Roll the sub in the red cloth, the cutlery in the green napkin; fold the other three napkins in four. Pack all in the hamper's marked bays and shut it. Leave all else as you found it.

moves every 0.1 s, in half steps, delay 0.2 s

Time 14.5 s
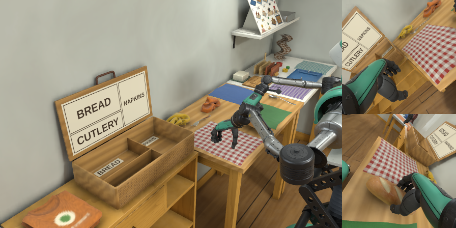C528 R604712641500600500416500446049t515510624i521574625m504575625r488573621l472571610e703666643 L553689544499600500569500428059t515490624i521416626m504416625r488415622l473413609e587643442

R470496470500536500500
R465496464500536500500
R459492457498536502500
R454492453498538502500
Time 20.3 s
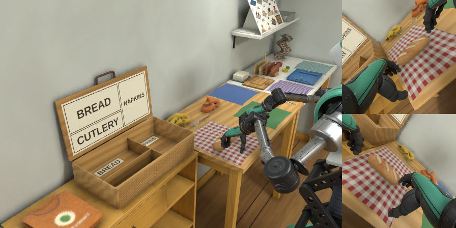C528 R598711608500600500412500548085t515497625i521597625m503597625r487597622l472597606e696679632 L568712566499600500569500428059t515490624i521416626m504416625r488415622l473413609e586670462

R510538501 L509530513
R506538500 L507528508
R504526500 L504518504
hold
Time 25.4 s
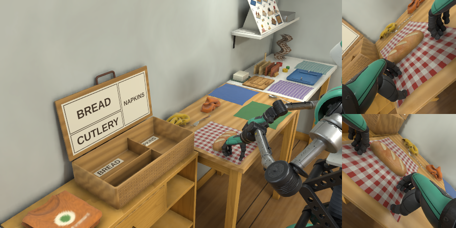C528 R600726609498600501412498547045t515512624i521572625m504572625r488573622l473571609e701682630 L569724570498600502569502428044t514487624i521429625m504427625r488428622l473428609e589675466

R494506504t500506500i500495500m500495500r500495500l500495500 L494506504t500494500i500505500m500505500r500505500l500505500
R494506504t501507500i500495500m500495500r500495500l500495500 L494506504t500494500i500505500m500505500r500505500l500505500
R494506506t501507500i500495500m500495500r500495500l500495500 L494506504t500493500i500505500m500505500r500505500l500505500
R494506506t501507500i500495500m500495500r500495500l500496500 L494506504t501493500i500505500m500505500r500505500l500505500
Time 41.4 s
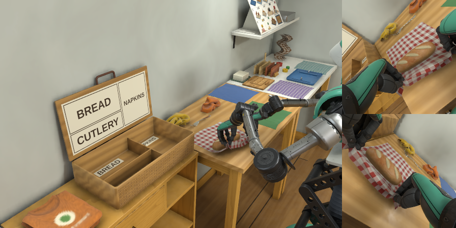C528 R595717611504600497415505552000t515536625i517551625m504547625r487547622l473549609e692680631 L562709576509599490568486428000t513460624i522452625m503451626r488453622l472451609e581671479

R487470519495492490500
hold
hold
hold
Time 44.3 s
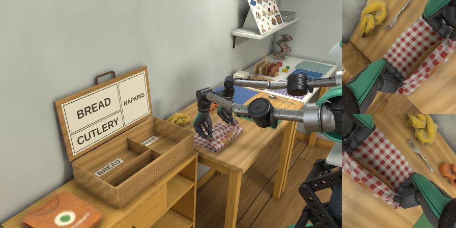C528 R575714630552578466434562543000t515536625i517551625m504547625r487547622l473549609e647652614 L543712594539579453550438439000t513459624i522452625m503451626r488453622l472451609e586648535

R500500500
hold
R498502502 L498500500
R496506502 L494504502
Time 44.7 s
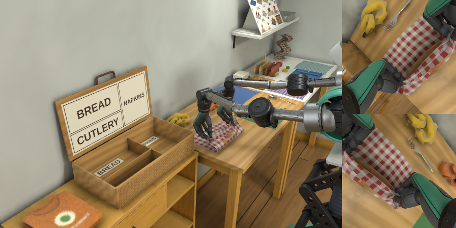C528 R575715630551579466434562543000t515536625i517551625m504547625r487547622l473549609e647652615 L542712594539579453551439439000t513459624i522452625m503451626r488453622l472451609e585649535

R492510505 L494508504
R492512507 L498506502
R494510506e471462464 L500502500
Re482474475
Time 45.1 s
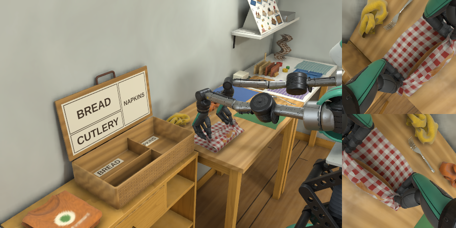C528 R574716631551579466434562543000t515536625i517551625m504547625r487547622l473549609e644648610 L542713594539579453551439440000t513459624i522452625m503451626r488453622l472451609e589645540

hold
hold
hold
Rt502522491i503487495m501495497l500501501
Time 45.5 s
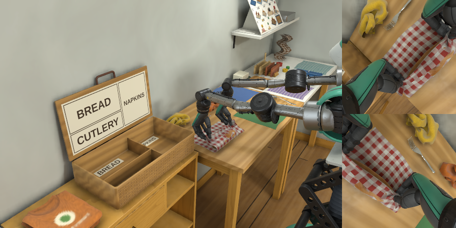C528 R573717631551579466434561543000t515536625i517551625m504547625r487547622l473549609e641645607 L542713594539579453551439439000t513459624i522452625m503451626r488453622l472451609e588645539

Rt501512495i504497498m500504499r499508501l498508502
Rt500495499i502513501m500514500r499520502l498518501
Rt498486500i500518501m499526502r499522501l500519500
Rt498482501i500519499m500519500r501512499l501515499
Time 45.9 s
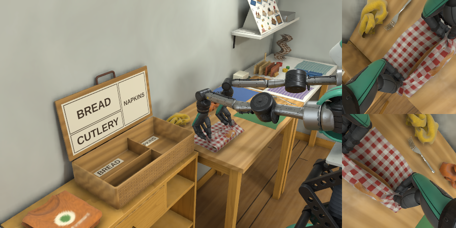C528 R573717631551579466434561543001t516538623i521554626m504553625r486557623l471558611e641645607 L542713594539579453551439439000t513459624i522452625m503451626r488453622l472451609e588645539

Rt499489501i500511499r501507498l501509499
Rt500496500i500504499l501505499
hold
hold
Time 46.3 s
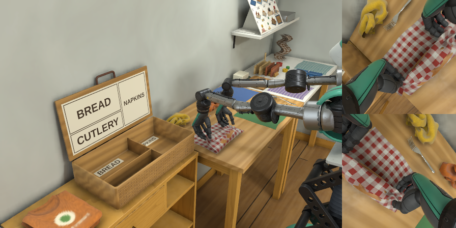C528 R573717631551579466434561543035t515521624i521572625m504572625r487571621l472574609e641645607 L542713594539579453551439439000t513459624i522452625m503451626r488453622l472451609e588645539

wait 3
R495494508502500504500
R487488517507500508500
R483480519507500510500e518508529
R489476515507500512500e536530557
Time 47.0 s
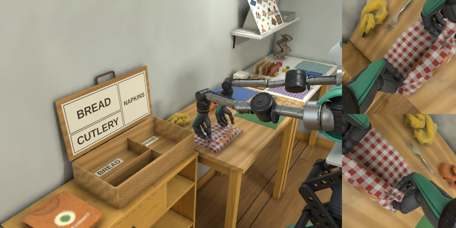C528 R571716634549581468432558545035t515522624i521572625m504572625r487572621l473575609e641645608 L542713594539579453551439439000t513459624i522452625m503451626r488453622l472451609e588645539

R501476508509500515500
R506472502511500519500
R512466499512500521500
R514460495512500523500
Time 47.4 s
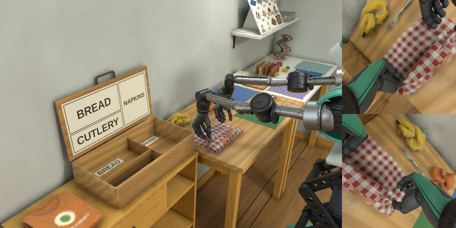C528 R571712636540588474427548549035t515522624i521572625m504572625r487572621l473575609e652653621 L542713594539579453551439439000t513459624i522452625m503451626r488453622l472451609e588646539

R516454493514500523500e561530542
R519452491514500523500
R515464491509500517500
R508484495
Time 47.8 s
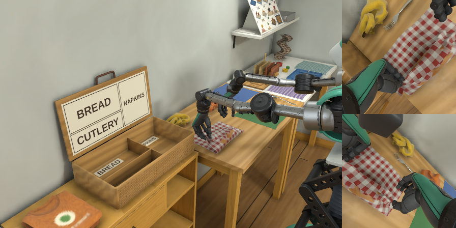C528 R573703635525596484420530553035t515522624i521572625m504572625r487572621l473575609e665659631 L542713594539579453551439439000t513459624i522452625m503451626r488453622l472451609e588645539

hold
hold
R500498498
Lt506472486i497516492m502508494r499497500l499497501
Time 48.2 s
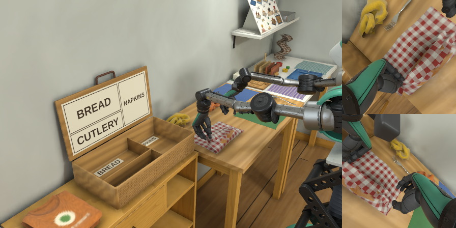C528 R574701634522597485419526553035t515522624i521572625m504572625r487572621l473575609e667660632 L542713594539579453551439439000t513459624i522452625m503451626r488453622l472451609e588645539

Lt504493496i499496500m501494498r499489501l498490501
Lt502514500i500483501m501482499r499479501l500479501
Lt502520502i499481501r500484500l501478500
Lt501521502i499482499m501485500r501492499l502486499
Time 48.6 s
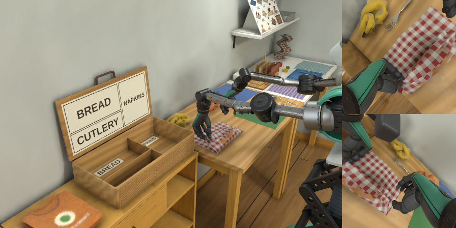C528 R574701634522596485419526553035t515522624i521572625m504572625r487572621l473575609e667660632 L542713594539579453551439439001t514460622i522445626m504442625r487441623l470440610e588645539

Lt500510501i499491499r501493499
Lt500503500m500496500
hold
Lt500499500
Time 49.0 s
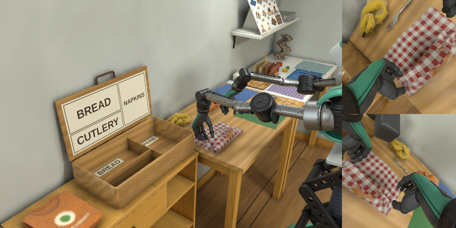C528 R574701634522596485419526553035t515522624i521572625m504572625r487572621l473575609e667660632 L542713594539579453551439439036t515479624i521428625m504428625r488428622l472426610e588645539

hold
hold
R511496511505494508500 L494494500506500504500
R522490520507486514500 L490490499511502509500
R530488528509484517500 L490486495513500511500
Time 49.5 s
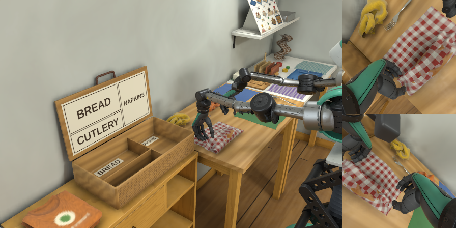C528 R574701635520597487418524552035t515522624i521572625m504572625r487572621l473575609e668660633 L541713595538580454551440438035t515478624i521428625m504428625r488428622l472426610e587647537

R534488528511482519500 L496480496517500511500
R536492531509480517500 L500476496519498515500
R536492531507478514500 L508470493524496520500
R534492532505478510500 L514462493526496522500e477532411
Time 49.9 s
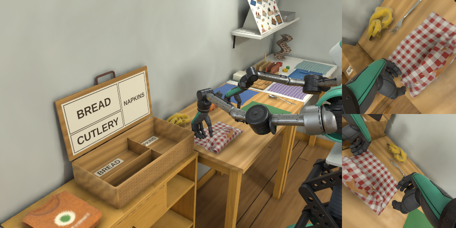C528 R581699641509600496410510542035t515522624i521572625m504572625r487572621l473575609e681662639 L539709594530588464557453432035t515478624i521428625m504428625r488428622l472426610e580656522

R534494530503480508500 L521456492528494522500
R532494530501480508500 L527458492528494522500
R530498526501480508500 L531466492528494524500
R526498520502480506500 L534478494526494522500
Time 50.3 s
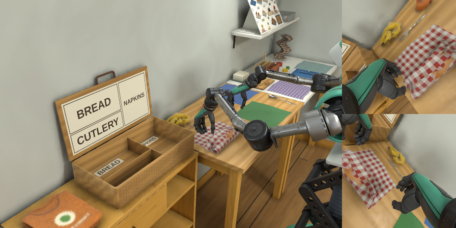C528 R588697648503600499404503528035t515522624i521572625m504572625r487572621l473575609e692662643 L542701593515597483566477428035t515478624i521428625m504428625r488428622l472426610e576663504

R521500514502482504500 L534490494522496520500
R517500513500484502500 L536498495519498519500
R515502513500484500500e515488507 L538502495517498517500
R513504511500484498500 L542502497517498517500
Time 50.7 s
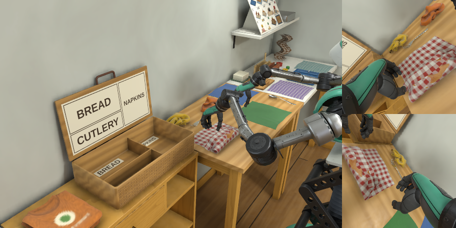C528 R592697651499600501401499514035t515522624i521572625m504572625r487572621l473575609e699661645 L548699593499600500570501428035t515478624i521428625m504428625r488428622l472426610e578668492

R513504511500484500500 L544502497517496519500
R513508509500484500500 L548504496517496519500
R511508507500484500500 L552506496517498519500
R509508507500486500500 L556508498519498519500
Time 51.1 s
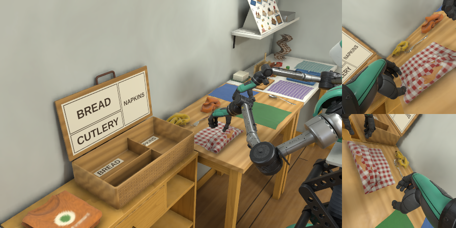C528 R594698653500600501400500504035t515522624i521572625m504572625r487572621l473575609e701660645 L555699592487599511570517431035t515478624i521428625m504428625r488428622l472426610e581672485

R508510505500486500500 L558512500519498517500
R508512503500484500500 L560514500517496517500e525526484
R506514504500484500500 L562514499517496519500
R504512502500486500500 L554512500515498517500
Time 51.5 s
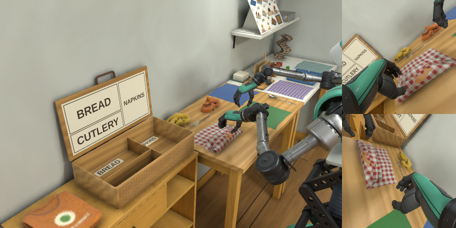C528 R596700654499600500400500493035t515522624i521572625m504572625r487572621l473575609e702660645 L567700593474594524568535436035t515478624i521428625m504428625r488428622l472426610e586678480

L532508500
R500502500 L510504499502500502500
hold
hold
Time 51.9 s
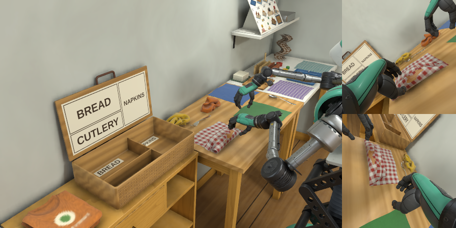C528 R597702655499600500401499485035t515522624i521572625m504572625r487572621l473575609e702661645 L575702593465588531565547440035t515478624i521428625m504428625r488428622l472426610e590681479

L500498500500500500500t502499500i500498501
L500498500t522492499i501488501m500491503r500497501l500499500
Lt545469489i503460494m500465503r499485502l498492499
Lt548450473i505442480m500443493r497454495l494481497
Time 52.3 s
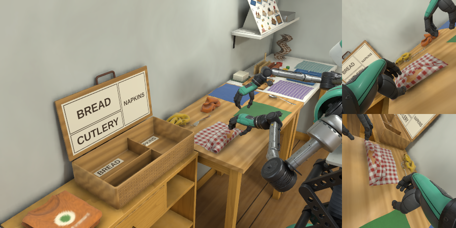C528 R597702655499600500401499485035t515522624i521572625m504572625r487572621l473575609e702661645 L575702593466588532565547440036t517478625i521426626m504427625r488428622l472426610e590681479

Lt526439459i505449473m500437476r496439481l490464486
Lt495446460i503474482m500461480r497454479l491465481
Lt486468476i501491492m500480484r498476482
Lt491489492i500495495m501492492r499491491l498491492
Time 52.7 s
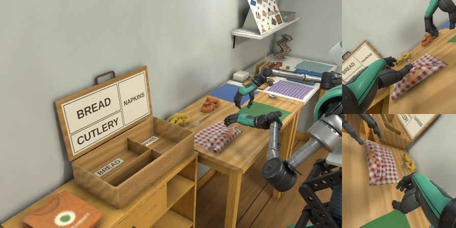C528 R597702655499600500401499485035t515522624i521572625m504572625r487572621l473575609e702661645 L575702593466588531565547440036t570409583i526362602m504354610r483365608l462390597e590681479

Lt493497499r499495494l499494493
L500506500t496498500m500498498
L498524502502498502500r500499499l500497497
L498540504504498504500
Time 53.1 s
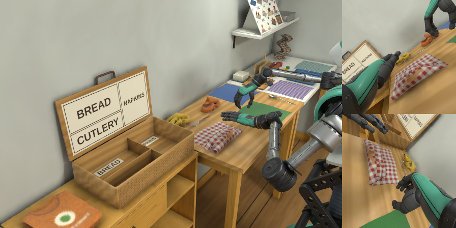C528 R597702655499600500401499485035t515522624i521572625m504572625r487572621l473575609e702661645 L575702593466588532565547440030t557397575i527357598m505347602r482356598l460379587e590682479

L498548506
L498546506502498504500
L496546504504498504500
L496546504504498504500e510510501
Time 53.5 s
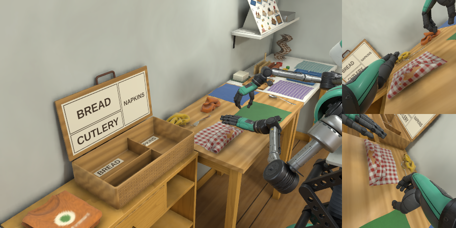C528 R597702655499600500401499485035t515522624i521572625m504572625r487572621l473575609e702661645 L575712594463587533565549442029t556396574i527357597m504346602r482355598l460377585e593684479

L498548504504498504500e508510503
L496546504502498504500
R500498500 L498546504502498504500
L498538504
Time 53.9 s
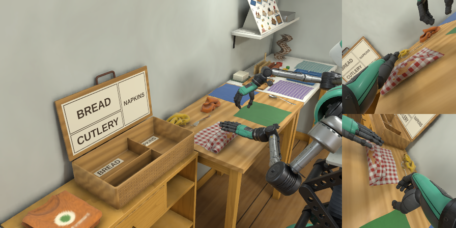C528 R597702655499600500401499485035t515522624i521572625m504572625r487572621l473575609e702661645 L574722595460585534564553444029t556396574i527357597m504346602r482355598l460377585e596687479

L500522502502500502500
hold
hold
hold
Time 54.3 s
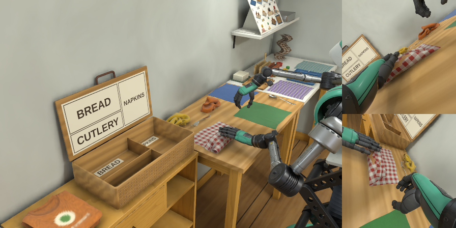C528 R597702655499600500401499485035t515522624i521572625m504572625r487572621l473575609e702661645 L573727596459584535564554445029t556396574i526357597m504346602r482355598l460377585e598689480

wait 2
L500498500
hold
L498498500
hold
L500498500
hold
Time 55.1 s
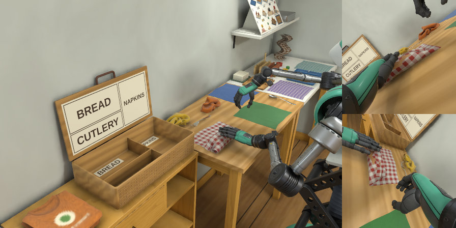C528 R597702655499600500401499485035t515522624i521572625m504572625r487572621l473575609e702661645 L573727596459584535564554445029t556396574i526357597m504346602r482355598l460377585e598688480

L500504500
L500512500
L500516500
L502516500
L500512500
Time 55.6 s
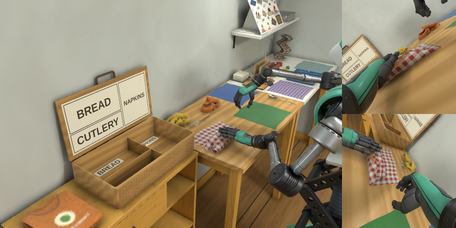C528 R597702655499600500401499485035t515522624i521572625m504572625r487572621l473575609e702661645 L573728596459584535564554445029t556396574i526357597m504346602r482355598l460377585e598689480

hold
hold
hold
L502504500
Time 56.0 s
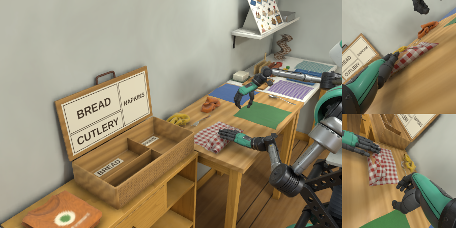C528 R597702655499600500401499485035t515522624i521572625m504572625r487572621l473575609e702661645 L573730596459584535564554445029t556396574i526357597m504346602r482355598l460377585e599689480

L500508500
L500510500
L500510498
hold
hold
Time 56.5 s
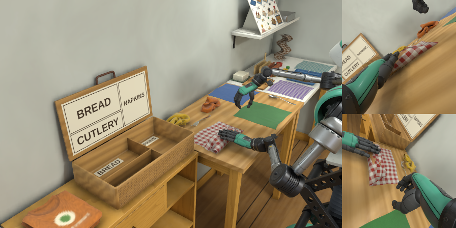C528 R597702655499600500401499485035t515522624i521572625m504572625r487572621l473575609e702661645 L573731596459584535564554445030t556396574i527356596m504346602r482355598l460377585e599690480

L500502500
Li500503503
L498502502i500503504
L492500507i500504504
L485500511i500504505
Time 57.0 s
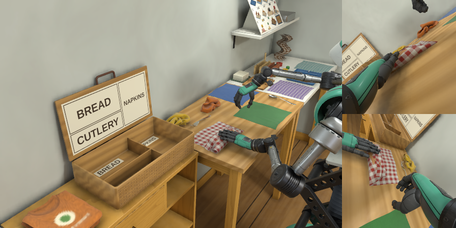C528 R597702655499600500401499485035t515522624i521572625m504572625r487572621l473575609e702661645 L573732596459584536563555445030t556396574i527355594m504346602r482355598l460377585e599690481

L481500515i500505505
L481500515
L481500517i500503504e491494519
L481500515e491494519
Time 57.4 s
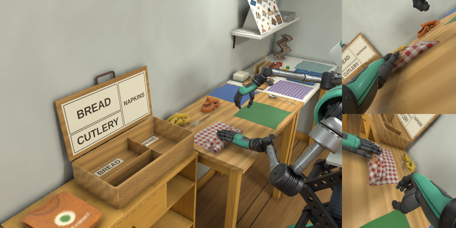C528 R597702655499600500401499485035t515522624i521572625m504572625r487572621l473575609e702661645 L570732598459584536563555445029t556396574i527357597m504346602r482355598l460377585e599690483

L481498515e493496517
L481498515e495498516
L481500515i500501501e495498516
L481500515i500500499e495498516
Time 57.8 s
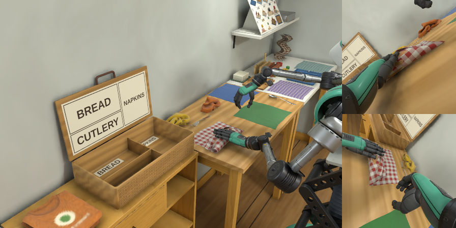C528 R597702655499600500401499485035t515522624i521572625m504572625r487572621l473575609e702661645 L566732602459584535564554445028t556396574i527359600m504346602r482355598l460377585e597689486

L481500515i500499498e495498516
L481498515i500498497e495498516
L483498515t499500500i500498498e497496516
L483498515e497496518
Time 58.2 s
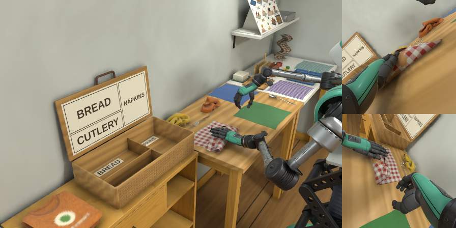C528 R597702655499600500401499485035t515522624i521572625m504572625r487572621l473575609e702661645 L563732605459584535564554445028t556396574i527359599m504346602r482355598l460377585e596688490

L481498515e497496518
L481500515e495498516
L481500515e495498518
L483500515t500500501e497496518
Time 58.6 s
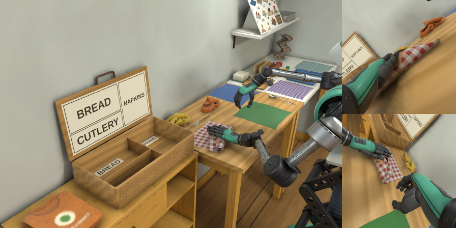C528 R597702655499600500401499485035t515522624i521572625m504572625r487572621l473575609e702661645 L559732608459584535564554445029t555396574i527357597m504346602r482355598l460377585e596688493

L483498515e497496518
L481498515e497496518
L481500515t500500501e497496518
L481500515t501501500e497496518
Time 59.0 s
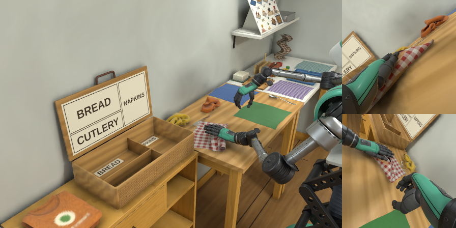C528 R597702655499600500401499485035t515522624i521572625m504572625r487572621l473575609e702661645 L555732611459584535564554445029t556396574i527357597m504346602r482355598l460377585e595687497

L481500515t499500500e497496518
L483498513t495498500e497496518
L489498509t494498501e499496510
Lt498500500e500498504
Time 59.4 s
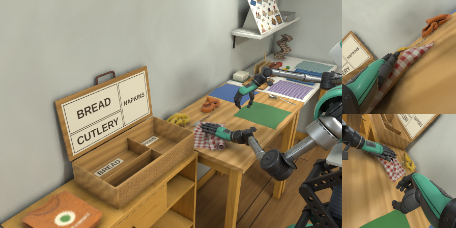C528 R597702655499600500401499485035t515522624i521572625m504572625r487572621l473575609e702661645 L551732614459584535564554445030t557397574i527357597m504346602r482355598l460377585e594686500

hold
Lt504502500
Lt503501500
Lt501500500
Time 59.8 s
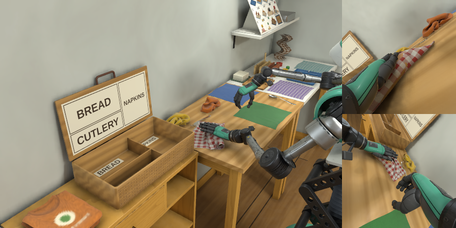C528 R597702655499600500401499485035t515522624i521572625m504572625r487572621l473575609e702661645 L550732615459584535564554445029t553396574i527357597m504346602r482355598l460377585e595686501

hold
hold
L500496500
L504474498t501500500
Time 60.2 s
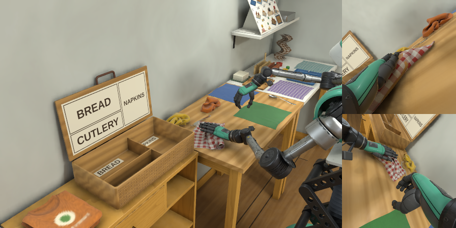C528 R597702655499600500401499485035t515522624i521572625m504572625r487572621l473575609e702661645 L551732615459584535564554445029t555396574i527357597m504346602r482355598l460377585e595686501

L506452496
L509440491
L511440491500498498500
L511442491495490492500e484486499
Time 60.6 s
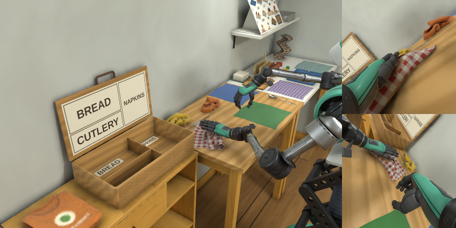C528 R597702655499600500401499485035t515522624i521572625m504572625r487572621l473575609e702661645 L551725615459584535564554445029t556396574i527357597m504346602r482355598l460377585e593685499

L513444491491482485500e485484515
L517446487486478479500
L521446482484478477500
L524448478484478477500
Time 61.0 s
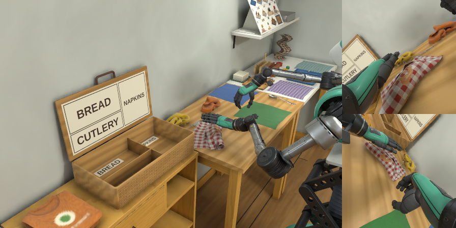C528 R597702655499600500401499485035t515522624i521572625m504572625r487572621l473575609e702661645 L554714612462588529572547449029t556396574i527357597m504346602r482355598l460377585e590682500

L524448476486478479500
L528450474486478479500
L528456472486478479500
L519470483491486487500
